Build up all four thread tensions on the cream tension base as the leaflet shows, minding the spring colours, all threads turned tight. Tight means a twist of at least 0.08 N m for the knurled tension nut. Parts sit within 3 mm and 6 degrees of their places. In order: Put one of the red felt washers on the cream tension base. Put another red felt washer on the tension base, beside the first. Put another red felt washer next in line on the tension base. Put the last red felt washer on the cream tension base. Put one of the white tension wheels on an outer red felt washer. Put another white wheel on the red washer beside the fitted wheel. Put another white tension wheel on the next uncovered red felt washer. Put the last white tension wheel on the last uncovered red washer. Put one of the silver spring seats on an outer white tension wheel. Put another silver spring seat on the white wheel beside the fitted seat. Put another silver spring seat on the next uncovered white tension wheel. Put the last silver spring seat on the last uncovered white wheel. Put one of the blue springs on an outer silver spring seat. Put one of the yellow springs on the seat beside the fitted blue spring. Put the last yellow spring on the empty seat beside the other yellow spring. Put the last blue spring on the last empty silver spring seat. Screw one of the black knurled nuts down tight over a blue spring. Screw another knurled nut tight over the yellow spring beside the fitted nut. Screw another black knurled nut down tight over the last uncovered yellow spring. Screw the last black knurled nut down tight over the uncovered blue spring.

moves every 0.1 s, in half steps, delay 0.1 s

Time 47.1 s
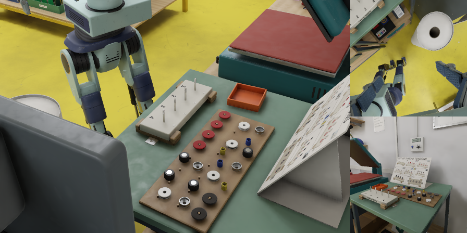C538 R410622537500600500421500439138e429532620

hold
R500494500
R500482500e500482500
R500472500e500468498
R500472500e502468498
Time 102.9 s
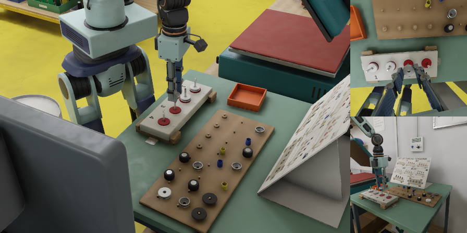C538 R498669496500600500467500406031e470536551

R500530500
R500536500
R500536500
R500532500
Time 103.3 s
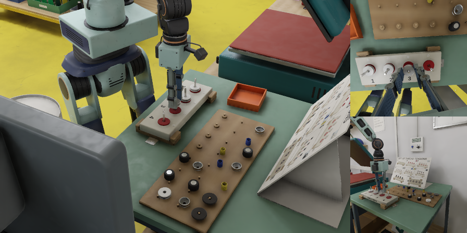C538 R498676496499600500467500406031e474539547

R500518500
hold
hold
R500502500500500500510
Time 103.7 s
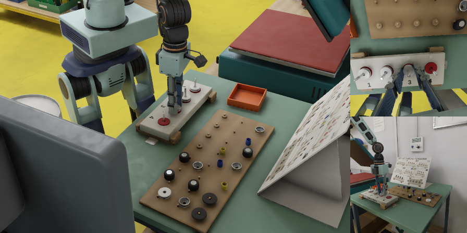C538 R498680496500600500467500406031e475540545

R500502500500500500509
hold
hold
hold
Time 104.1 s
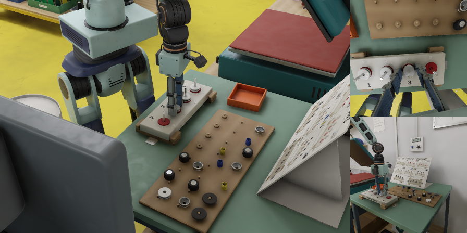C538 R498680496500600500467500406040e475540544

hold
R500478500
R500456498
R498444490500498500500
R497446478502494500500
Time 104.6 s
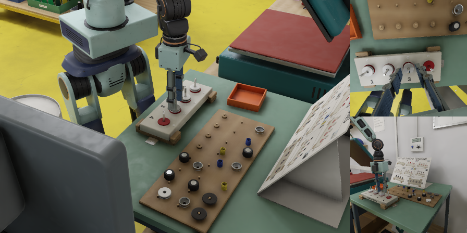C538 R497674496500600500467500406040e473538547

R494464446502488500500
R490488418500482500500
R490502402500478500500
R489502396500478500500
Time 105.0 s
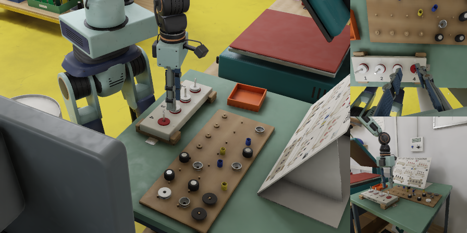C538 R496668480500600500480500402040e471540541

R487500396500478500500
R487500396498478500500e507542440
R487502394498476500500
R489502394498476498500
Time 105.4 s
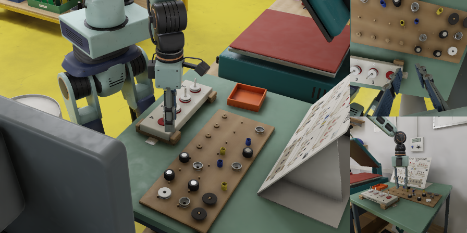C538 R494667457499600501497501400040e473550526

R487500396498478498500
R487500396498478500500
R489508396498478500500
R489516400498478500500
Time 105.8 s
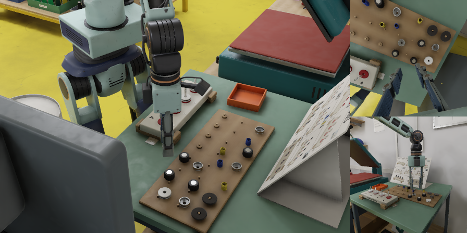C538 R493668437500600501512501401040e472560515

R490528422498478498500
R494540446498478498500
R499544470498482498500
R501540488496488500500
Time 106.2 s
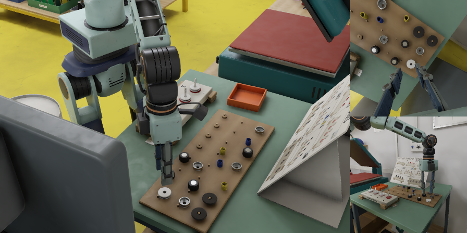C538 R491676421500600502530502405040e469580501

R502522498496494500500
R500506500
hold
hold
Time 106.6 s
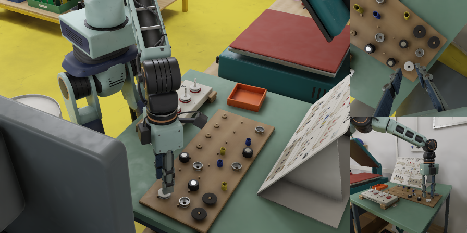C538 R491679421500600500532500405040e469581501

R500510498
R500520498
R500528498
R500526500
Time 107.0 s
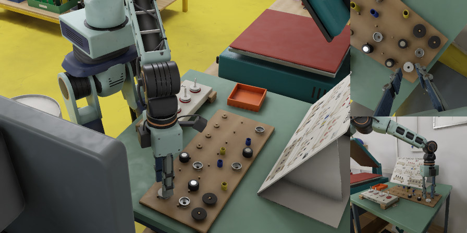C538 R491682420500600500532500405040e469582500

R500524500
R500520500
R500514500
hold
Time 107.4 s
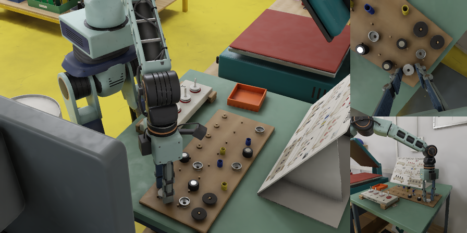C538 R491687420500600500532500405040e470584499

hold
R500498500500500500485
hold
hold
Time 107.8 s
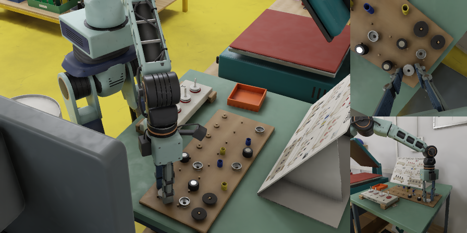C538 R491687420500600500532500405033e470585499

hold
hold
R500500500500500500495
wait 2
R500482500
R500460500
R500430502
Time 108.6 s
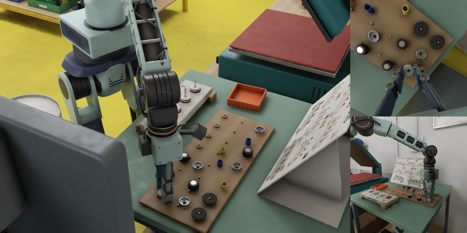C538 R491684420500600500532500405029e469582500

R500414506
R501418528e503440532
R503440556e508426546
R506464580
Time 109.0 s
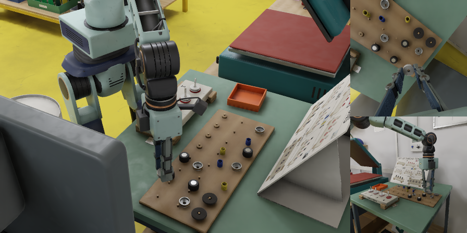C538 R491669423500600500532500405029e469574504

R506488596
R507498604
R507500604
R507500604
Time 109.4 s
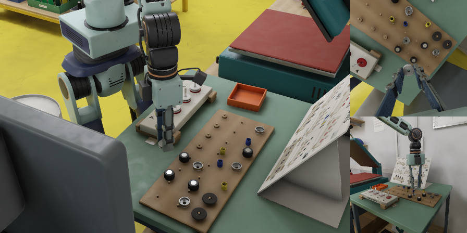C538 R492665445500600499532499405029e469552522

R507500602
R507500604
R507500602
R506500594
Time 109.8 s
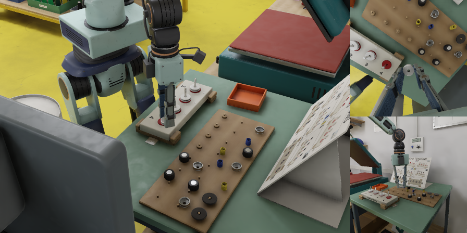C538 R492665468500600499532499405029e467541536

R504500580
R502500554
R503500528
R502500510
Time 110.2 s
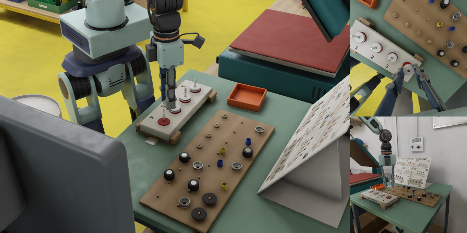C538 R493665482500600499532499405029e465537543

R500500502
hold
hold
R488508497
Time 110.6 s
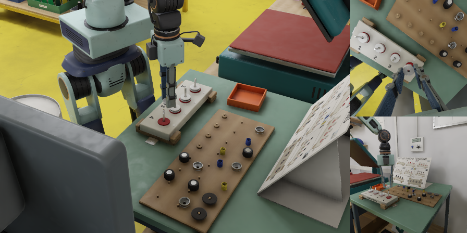C538 R493665484500600500532500405029e465537543

R476516493
R482520495
R492520498
R498522500
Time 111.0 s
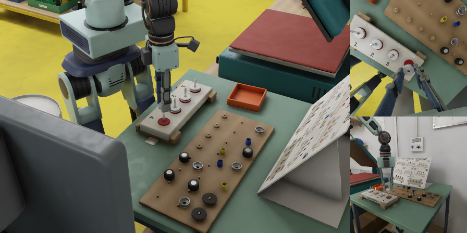C538 R490668483500600500532500405029e464538541

R500526500
R500532500
R500536500
R500534500
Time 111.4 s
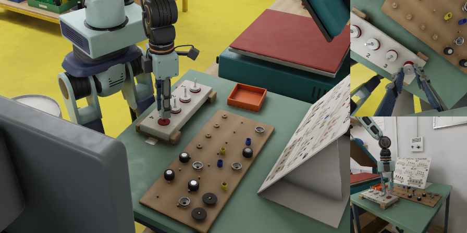C538 R489675483500600500532500405029e466540538

R500530500
R500518500e512508491
hold
hold
